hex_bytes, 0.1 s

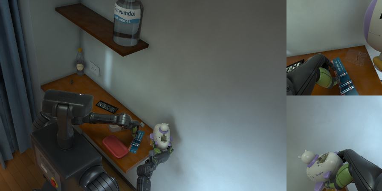R 262 1121 978, -3 11 99, 100 4 3, 73, tips 16 3 125, 20 92 126, 3 90 125, -12 85 121, -28 104 102. L 125 1222 1122, 22 97 -9, -32 -1 -95, 9, tips 15 -29 124, 15 -64 125, 6 -43 74, -10 -40 66, -21 -39 59. Base. Camera 1271, 9 62 78, 99 -14 0

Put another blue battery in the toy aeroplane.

8008008008008008006428008008008008008008008008008008008008008008007E97FC85E8067FE7EEE74800800800800800800800800800800800800800800800800800800
